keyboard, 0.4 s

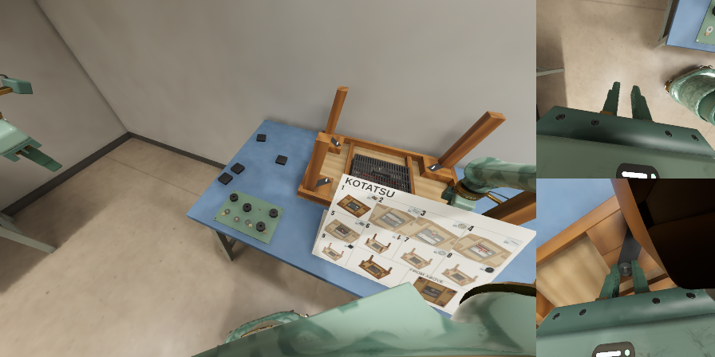R 638 580 317, 10 99 -8, -63 0 -78, 21. L -493 283 286, -10 98 19, 87 18 -46, 21. Base. Head -15 50. Camera 642, 0 77 64, 100 0 0

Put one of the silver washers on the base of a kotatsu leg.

R> f1 z15
